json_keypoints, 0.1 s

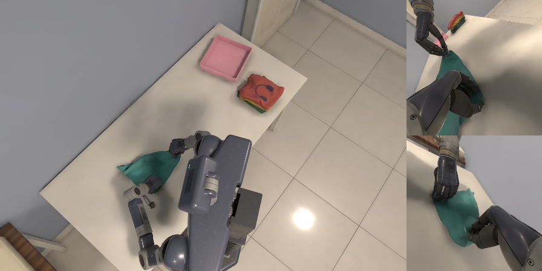R 282 -292 92, 17 6 -98, 92 34 18, 0, tips 14 36 125, 21 50 125, 4 49 126, -13 47 121, -28 49 109. L 332 -98 16, 0 -3 -100, 42 91 -3, 25, tips 14 -25 125, 21 -65 126, 4 -65 126, -13 -66 122, -27 -69 110. Base. Camera -6 275 1747, 10 -40 -91, -96 -28 2
{"right": {"points": [262.6, -299.5, 210.3, 273.1, -295.8, 90.4, 291.6, -288.9, 93.9], "thumb": [13.6, 36.4, 124.6], "index": [20.5, 49.7, 125.3], "middle": [4.0, 48.6, 125.5], "ring": [-13.0, 46.9, 121.2], "little": [-27.9, 49.2, 109.4]}, "left": {"points": [332.0, -94.7, 135.6, 341.2, -77.8, 15.1, 322.6, -118.4, 16.2], "thumb": [14.4, -25.3, 124.5], "index": [21.3, -64.8, 125.7], "middle": [3.9, -65.2, 125.6], "ring": [-12.8, -66.3, 121.8], "little": [-27.4, -68.9, 109.6]}, "base": [0.0, 0.0, 0.000]}

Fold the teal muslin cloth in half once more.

{"right": {"points": [262.8, -299.8, 210.3, 273.1, -296.1, 90.4, 292.1, -289.1, 94.0], "thumb": [16.4, 52.3, 119.5], "index": [19.7, 39.8, 122.5], "middle": [4.1, 44.5, 123.6], "ring": [-12.9, 46.7, 121.1]}, "left": {"points": [331.4, -96.1, 131.1, 337.6, -84.3, 10.6, 323.2, -115.6, 11.7], "thumb": [14.6, -29.6, 124.5], "index": [21.3, -58.8, 125.7], "middle": [3.9, -59.3, 125.6], "ring": [-12.8, -61.5, 121.8], "little": [-27.4, -62.8, 109.6]}, "base": [0.0, -0.1, 0.000]}
